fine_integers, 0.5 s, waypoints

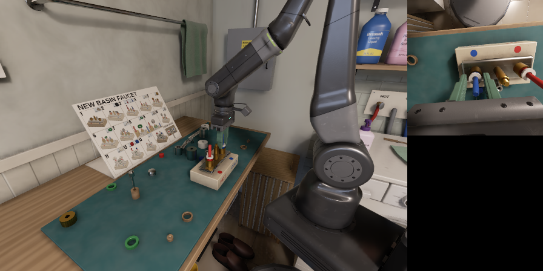R 406 107 110, 0 0 -100, -44 90 1, 32. Base. Camera -89 521 441, 76 -50 -42, -55 -83 0
40551,10700,11033,7119,-30578,-80,3208,0,0,0

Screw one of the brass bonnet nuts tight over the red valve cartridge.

40548,10722,14729,7127,-30589,-73,3208,4,0,0
